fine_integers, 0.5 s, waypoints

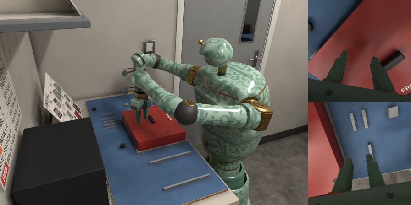R 428 -309 128, 0 0 -100, 1 -100 0, 24. L 494 -70 110, 0 0 -100, -84 -54 0, 41. Base. Camera 787 850 703, -32 -83 -46, -93 36 1
42766,-30874,12784,31379,81,-27,2400,49419,-7004,11039,-27561,15052,80,4072,0,0,0

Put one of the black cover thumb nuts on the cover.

42754,-30888,12788,31379,79,-31,2400,59354,-2009,10112,-31392,783,29,4072,-8,-4,-1
